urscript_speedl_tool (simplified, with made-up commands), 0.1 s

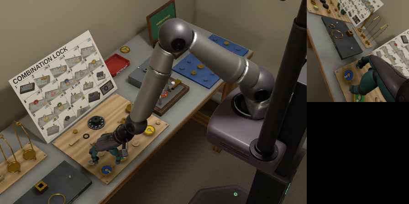R -168 1217 887, 0 100 0, -99 0 11, 63, tips 15 8 124, 23 86 125, 6 86 125, -10 40 66, -21 39 60. Base. Camera 1272, 0 71 70, 100 0 0

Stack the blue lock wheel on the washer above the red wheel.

speedl(in_tool([0.004, -0.005, 0.010, 0.00, 0.00, 0.00]), a=5)
rq_move(86)
set_thumb([0.000, 0.000, 0.000])
set_index([0.000, 0.000, 0.000])
set_middle([0.000, 0.000, 0.000])
set_ring([0.000, 0.000, 0.000])
set_little([0.000, 0.000, 0.000])
set_base([0.000, 0.000, 0.00])
